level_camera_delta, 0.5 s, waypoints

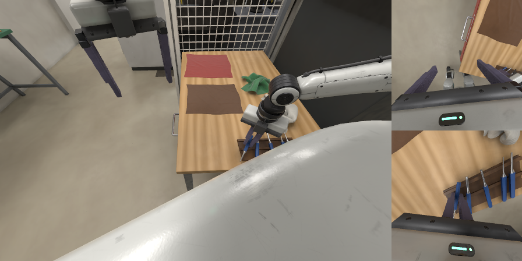R 220 467 274, 0 100 0, 85 0 -53, 13. L -139 214 308, 0 100 0, 90 0 44, 128. Base. Head -26 54. Camera 1361, 0 81 58, 100 0 0

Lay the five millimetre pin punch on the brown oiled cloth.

R490462527500493500494 L500500500
